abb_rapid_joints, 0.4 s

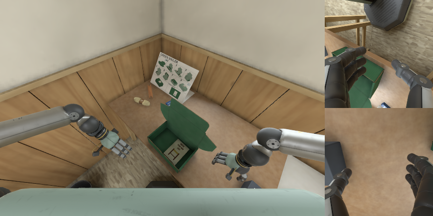R joints 82 80 -122 137 -62 -28 95, 253 -336 884, -1 0 -100, 71 71 -1, 109, tips 0 -65 145, 23 62 146, 0 62 147, -23 63 147. L joints 59 68 -85 118 -61 7 8, 340 212 909, -19 -47 -86, 54 68 -50, 49, tips 0 35 145, 23 -33 147, 0 -33 147, -23 -33 147. Torso joints 830. Base. Head 0 52. Camera 129 0 1550, 62 0 -78, 0 -100 0
T_ROB_R: MoveAbsJ [82.5,80.3,-121.9,137.4,-62.2,-28.1,95.2], vmax, fine, tool0;
T_ROB_R: g_MoveTo 109.4;
T_ROB_R: Set_thumb [0.0,-64.6,144.7];
T_ROB_R: Set_index [23.0,62.1,146.4];
T_ROB_R: Set_middle [0.0,62.5,146.7];
T_ROB_R: Set_ring [-23.0,63.1,146.6];
T_ROB_L: MoveAbsJ [58.8,68.5,-84.7,118.4,-61.5,7.4,8.5], vmax, fine, tool0;
T_ROB_L: g_MoveTo 49.5;
T_ROB_L: Set_thumb [0.0,34.6,145.0];
T_ROB_L: Set_index [23.0,-32.7,146.8];
T_ROB_L: Set_middle [0.0,-32.6,146.8];
T_ROB_L: Set_ring [-23.0,-32.9,146.7];
Set_torso [829.6];
Set_base [0.0,0.0,0.0];
Set_head [0.1,51.5];

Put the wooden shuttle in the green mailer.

T_ROB_R: MoveAbsJ [82.5,79.9,-121.9,137.3,-62.4,-28.1,95.6], vmax, fine, tool0;
T_ROB_R: Set_thumb [0.0,-64.5,144.7];
T_ROB_R: Set_middle [0.0,63.2,146.6];
T_ROB_R: Set_ring [-23.0,62.7,146.6];
T_ROB_L: MoveAbsJ [58.8,68.4,-84.7,118.1,-61.5,7.5,8.2], vmax, fine, tool0;
T_ROB_L: Set_thumb [0.0,34.8,145.3];
T_ROB_L: Set_index [23.0,-33.0,146.8];
T_ROB_L: Set_middle [0.0,-33.0,146.9];
T_ROB_L: Set_ring [-23.0,-32.7,146.8];
Set_base [7.5,16.7,-3.1];
Set_head [0.1,51.4];
